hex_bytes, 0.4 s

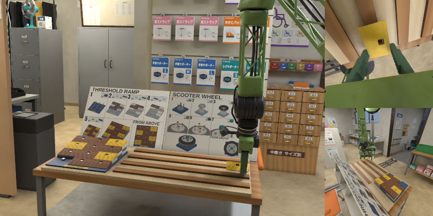R 309 426 1127, 5 98 21, 23 -21 95, 56. Base. Camera 478, 1 19 98, 100 -3 0

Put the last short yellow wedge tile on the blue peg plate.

9E87FE70C8008008008CF800800800
